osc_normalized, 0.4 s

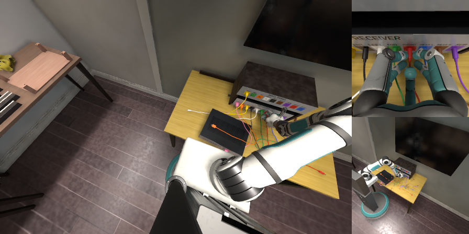R 617 -306 819, 72 1 -70, -56 -59 -58, 23, tips 0 -22 146, 21 -7 146, 10 13 147, 12 -17 93, -16 -5 146. Base. Camera 0 207 1637, 39 16 -91, 37 -93 0

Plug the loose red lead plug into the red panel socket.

[-0.330, -0.331, 0.161, 0.153, 0.187, -0.443, 0.70, 0.000, 0.000, 0.000, 0.000, 0.000, 0.000, 0.000, 0.000, 0.000, 0.000, 0.000, 0.000, 0.000, 0.000, 0.000, 0.000, 0.000, 0.000]
